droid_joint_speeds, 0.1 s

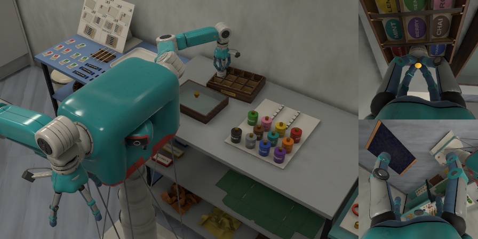R joints 9 147 3 85 -34 102 92, 309 -459 1306, 0 0 -100, 0 100 0, 126, tips 0 -73 123, 72 0 123, 0 72 123, -72 0 123. L joints -56 50 62 83 -107 93 -97, -48 759 890, 1 1 -100, 75 -67 0, 10, tips 0 12 123, 12 0 123, 0 -11 123, -11 0 123. Torso joints 453. Base. Camera 916 -810 2109, -48 59 -65, 80 60 -3

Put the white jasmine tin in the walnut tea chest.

[0.01, 0.00, 0.00, 0.00, 0.00, 0.00, 0.00, 0.00, 0.000, 0.000, 0.000, 0.000, 0.000, 0.000, 0.000, 0.000, 0.000, 0.000, 0.000, 0.000, 0.11, -0.07, 0.01, -0.01, -0.13, 0.04, -0.04, 1.00, 0.000, 0.000, 0.000, 0.000, 0.010, 0.000, 0.000, 0.000, 0.000, 0.000, 0.010, 0.000, 0.000, 0.000, 0.000, 0.00]
